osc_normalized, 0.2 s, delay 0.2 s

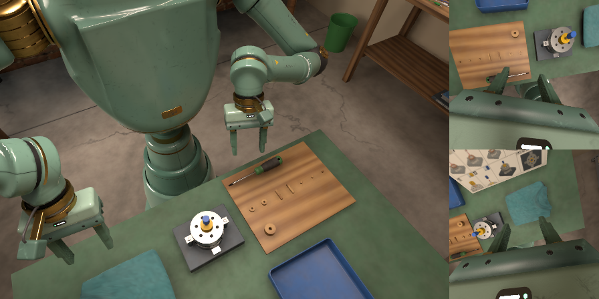R 438 -275 295, 30 -3 -95, -9 -100 0, 59. L 351 125 239, 31 -12 -94, -36 -93 0, 60. Base. Camera 683 -125 820, -50 27 -82, 48 88 0

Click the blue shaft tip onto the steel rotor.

done
